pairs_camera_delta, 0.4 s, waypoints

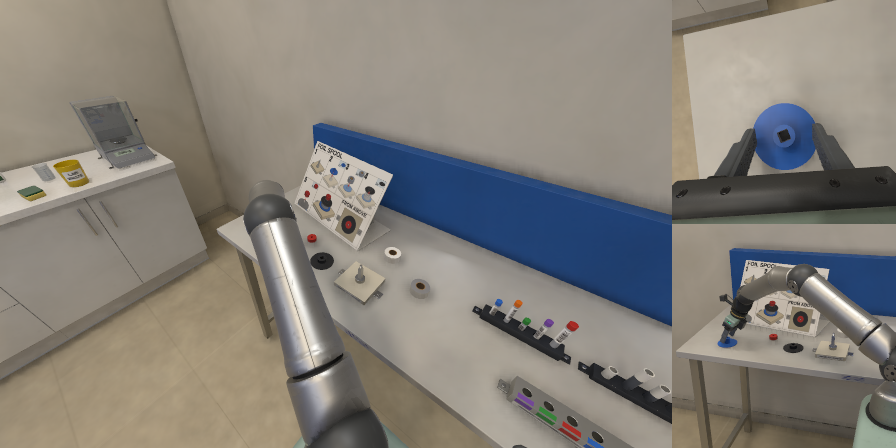R -279 9 1028, -32 49 81, 74 -41 54, 63. Base. Camera 668, 0 -79 -61

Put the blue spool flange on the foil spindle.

position x=-1 y=+5 z=+5 rotation rx=+0.5 ry=+0.0 rz=+0.0 grip=-3 | base forward=+0 left=+0 turn_left=+0.0
